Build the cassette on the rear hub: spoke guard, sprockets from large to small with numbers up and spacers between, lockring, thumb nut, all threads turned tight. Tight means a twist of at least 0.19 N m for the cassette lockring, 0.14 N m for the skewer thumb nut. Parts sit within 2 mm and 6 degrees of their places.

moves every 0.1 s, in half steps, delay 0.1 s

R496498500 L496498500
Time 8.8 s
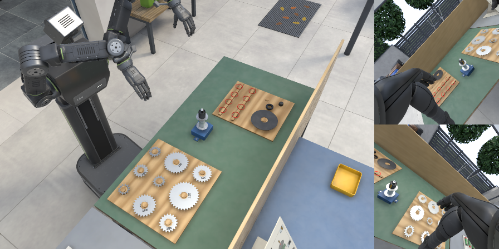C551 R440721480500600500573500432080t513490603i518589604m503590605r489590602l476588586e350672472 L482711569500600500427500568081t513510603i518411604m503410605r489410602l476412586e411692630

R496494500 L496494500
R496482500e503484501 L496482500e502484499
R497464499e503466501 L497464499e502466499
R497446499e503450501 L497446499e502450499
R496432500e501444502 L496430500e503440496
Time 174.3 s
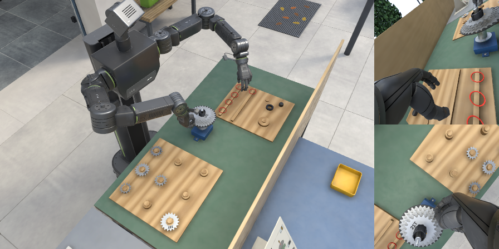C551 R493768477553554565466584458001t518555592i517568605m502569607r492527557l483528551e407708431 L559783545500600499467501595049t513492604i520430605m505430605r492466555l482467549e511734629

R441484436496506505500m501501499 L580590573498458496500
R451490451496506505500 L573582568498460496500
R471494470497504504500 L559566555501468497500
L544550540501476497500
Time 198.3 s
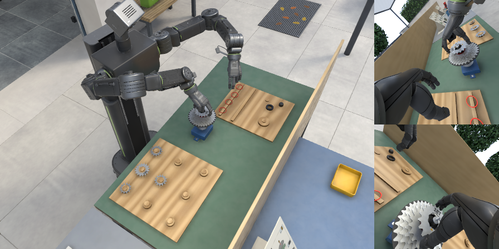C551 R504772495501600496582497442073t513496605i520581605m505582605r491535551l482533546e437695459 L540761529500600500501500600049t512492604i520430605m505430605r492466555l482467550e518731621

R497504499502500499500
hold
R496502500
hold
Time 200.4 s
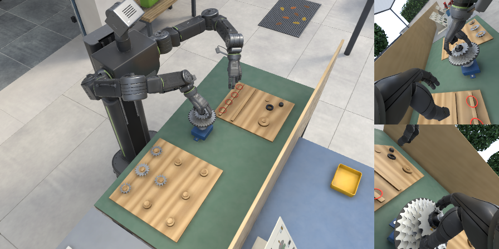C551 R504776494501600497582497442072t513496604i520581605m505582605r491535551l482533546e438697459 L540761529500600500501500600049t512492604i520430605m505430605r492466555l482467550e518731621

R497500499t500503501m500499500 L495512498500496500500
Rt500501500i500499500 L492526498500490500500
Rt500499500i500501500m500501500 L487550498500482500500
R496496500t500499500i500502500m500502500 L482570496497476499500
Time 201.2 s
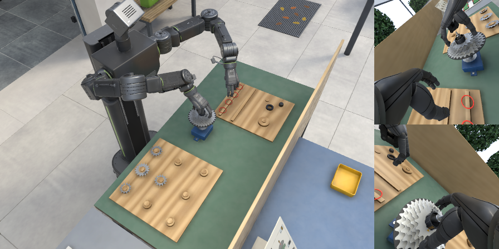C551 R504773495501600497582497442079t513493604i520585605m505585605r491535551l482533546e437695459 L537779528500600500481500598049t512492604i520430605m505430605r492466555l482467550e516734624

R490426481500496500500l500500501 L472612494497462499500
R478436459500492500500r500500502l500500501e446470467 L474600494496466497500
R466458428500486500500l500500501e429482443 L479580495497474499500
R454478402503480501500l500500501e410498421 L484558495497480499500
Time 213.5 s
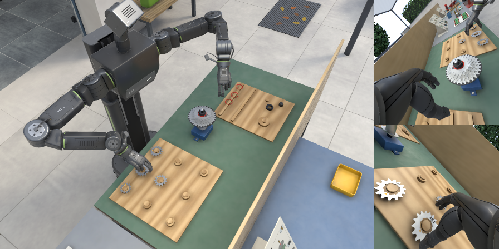C551 R431802436502600499592497461076t513495605i520584605m505584605r492534556l482533550e336737439 L530761520499600499500501600050t513492605i520430606m505429606r492467556l483467550e521730616

R493504499 L563500564
L548500547
L528500531
hold
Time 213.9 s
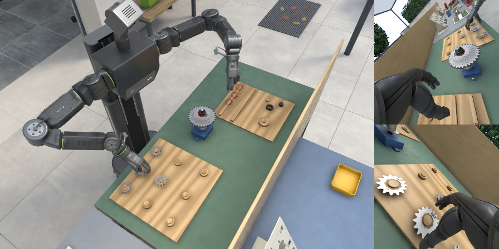C551 R430803435502600499592498461076t513495605i520584605m505584605r492534556l482533550e336737439 L539761528500600500501500600050t513492605i520430606m505429606r492467556l483467550e518731621

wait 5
L498498501
R499498503
hold
hold
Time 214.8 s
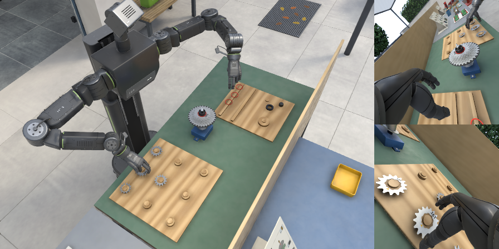C551 R430803436502600499592498461076t513495605i520584605m505584605r492534556l482533550e336737439 L540761529501600500500500600050t513492605i520430606m505429606r492467556l483467550e518731621

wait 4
R505510504501502497500
R508520507
R506528508
R503530505
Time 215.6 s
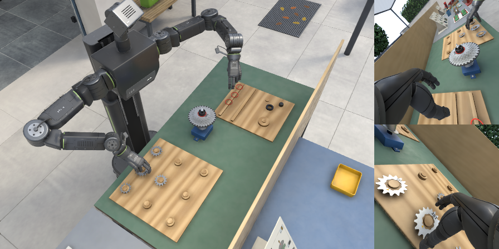C551 R431805436503600499592497460076t513495605i520584605m505584605r492534556l482533550e338737438 L540761529501600500500500600050t513492605i520430606m505429606r492467556l483467550e518731621

R499522503
hold
hold
hold
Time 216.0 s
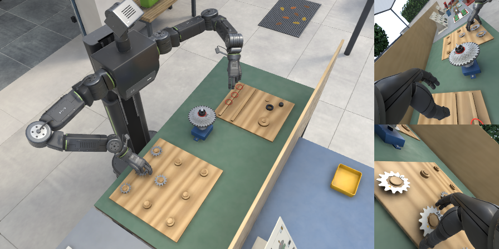C551 R432808436503600499592497460076t513495605i520584605m505584605r492534556l482533550e339737437 L540761529501600500500500600050t513492605i520430606m505429606r492467556l483467550e518731621

hold
Rt500503500i500495500m500495500
hold
Rt500503499i500495500m500495500
Rt500502499i500497500m500496500
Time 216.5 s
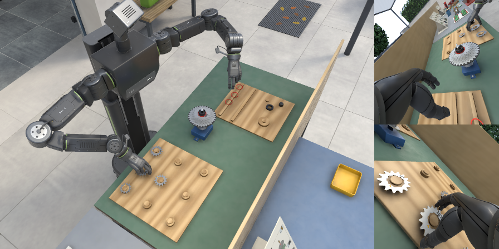C551 R432808436503600499592497460068t513499605i520578605m505579605r492534556l482533550e339737437 L540761529501600500500500600050t513492605i520430606m505429606r492467556l483467550e518731621

Rt500503500
Ri500498500r500500499
Rt500504501r500500498l500500498
Rt500505501i500497501m500497500r500500497
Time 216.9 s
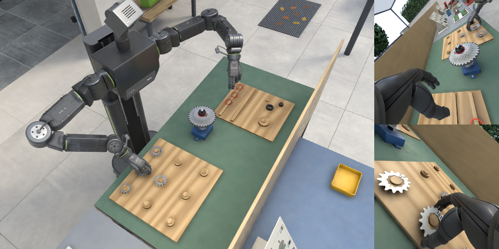C551 R432808436503600499592497460065t513499605i520577605m505578605r492534555l482533550e339737437 L540761529501600500500500600050t513492605i520430606m505429606r492467556l483467550e518731621

Rl501500498
Ri500497500r500500498l501500498
R498492501r500501498
R498482501l500501499
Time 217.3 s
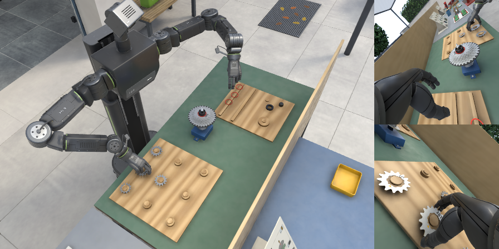C551 R432808436503600499592497460065t513500605i520577605m505577605r492534552l482533547e339737437 L540761529501600500500500600050t513492605i520430606m505429606r492467556l483467550e518731621

R498470501
R498464501
R499466503
hold
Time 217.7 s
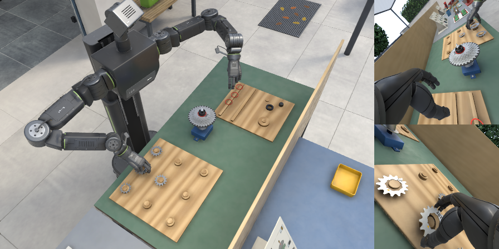C551 R431803437503600499592497460065t513500605i520577605m505577605r492535551l482534546e337737438 L540761529501600500500500600050t513492605i520430606m505429606r492467556l483467550e518731621

hold
hold
hold
hold
R509490509
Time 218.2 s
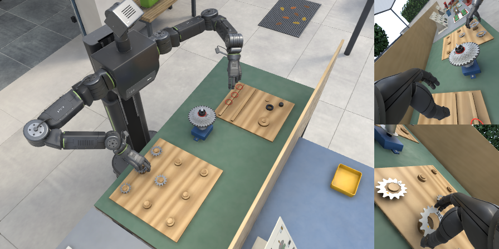C551 R432802437503600499592497460065t513500605i520577605m505577605r492535551l482534546e337737439 L540761529501600500500500600050t513492605i520430606m505429606r492467556l483467550e518731621

R521482518500498500500
R540468533500496500500
R557458547500494500500
R571446560500492500500
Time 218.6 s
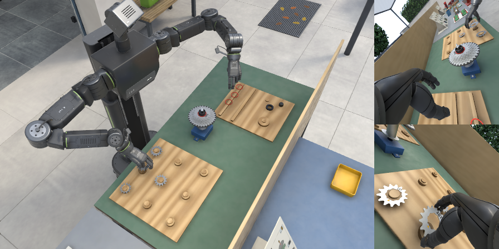C551 R437798441503600499592497462065t513500605i520577605m505577605r492535551l482534546e342735435 L540761529501600500500500600050t513492605i520430606m505429606r492467556l483467550e518731621

R582438569498490501500
R590432575498490501500
R593430577499490498500
R594428579499490498500
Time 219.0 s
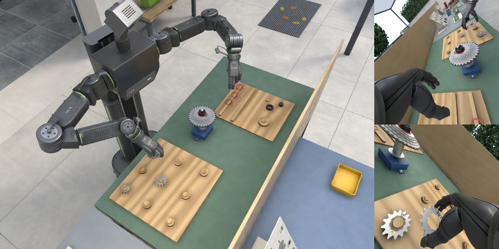C551 R451788451502600499594497466065t513500605i520577605m505577605r492535551l482534546e361729426 L540761529501600500500500600050t513492605i520430606m505429606r492467556l483467550e518731621

R594428579499490498500
R594428579499490498500
R593430580500490500500
R593428580500490500500
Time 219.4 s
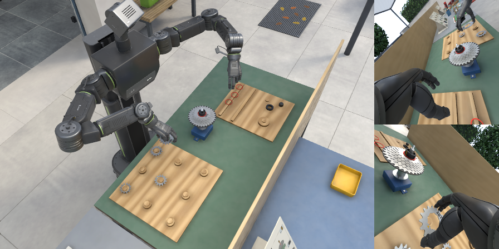C551 R466777463503600498596497471065t513500605i520577605m505577605r492535551l482534546e384721424 L540761529501600500500500600050t513492605i520430606m505429606r492467556l483467550e518731621

R593428580499488498500
R593428580499488498500
R593432580499490498500
R591444576499492498500
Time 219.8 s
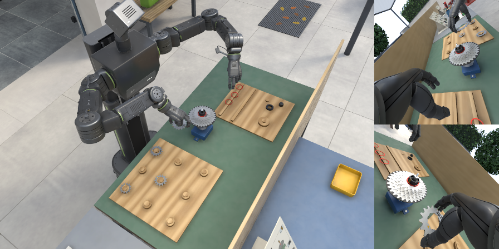C551 R481766476503600498597497477065t513500605i520577605m505577605r492535551l482534546e404712428 L540761529501600500500500600050t513492605i520430606m505429606r492467556l483467550e518731621

R588460575
R585480570501496497500e601482553
R581496566
R570510558
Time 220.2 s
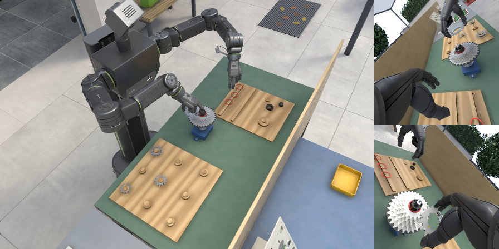C551 R496761487503600498598497480065t513500605i520577605m505577605r492535551l482534546e420708437 L540761529501600500500500600050t513492605i520430606m505429606r492467556l483467550e518731621

R558518549
R540528533
R524536519
R508540507
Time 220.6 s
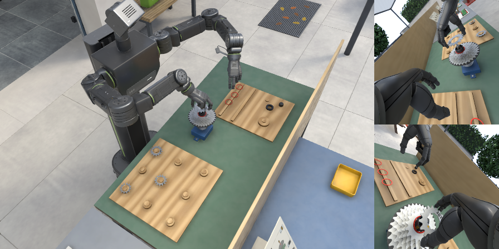C551 R504766494503600498598497480065t513500605i520577605m505577605r492535551l482534546e430710442 L540761529501600500500500600050t513492605i520430606m505429606r492467556l483467550e518730621

R501538502
R497528499
hold
R496506502
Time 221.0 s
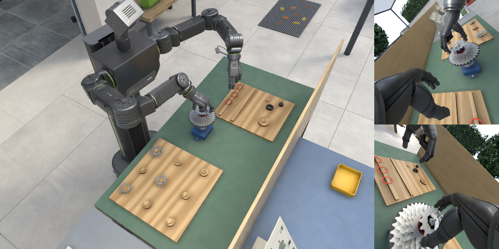C551 R504770494503600498598496480065t513500605i520577605m505577605r492535551l482534546e431713442 L540761529501600500500500600050t513492605i520430606m505429606r492467556l483467550e518730621

hold
hold
hold
Rt501505500i499497500
hold
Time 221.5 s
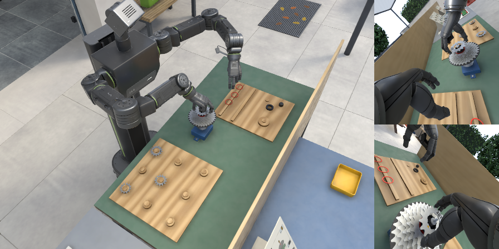C551 R504770494504600498598496480064t513500605i520576605m505577605r492535551l482534546e431714442 L540761529501600500500500600050t513492605i520430606m505429606r492467556l483467550e518731621

R496498497
hold
R495498498
hold
